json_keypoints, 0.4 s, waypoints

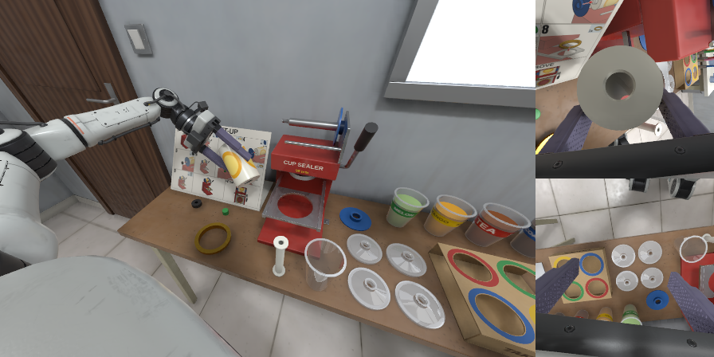R 405 -174 436, 0 0 -100, 0 100 0, 128. L 483 391 220, 29 -69 -66, 14 -65 75, 80. Base. Head 34 37. Camera 142 49 523, 66 45 -60, 56 -83 0
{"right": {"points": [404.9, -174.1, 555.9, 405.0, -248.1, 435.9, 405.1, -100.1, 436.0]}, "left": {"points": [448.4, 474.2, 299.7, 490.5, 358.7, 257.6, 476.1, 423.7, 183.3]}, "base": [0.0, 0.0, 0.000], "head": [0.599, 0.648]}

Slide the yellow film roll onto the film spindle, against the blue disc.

{"right": {"points": [404.6, -174.5, 556.0, 404.6, -248.4, 436.0, 404.8, -100.4, 436.0]}, "left": {"points": [500.6, 504.2, 342.8, 566.0, 398.7, 311.2, 523.1, 432.0, 239.4]}}
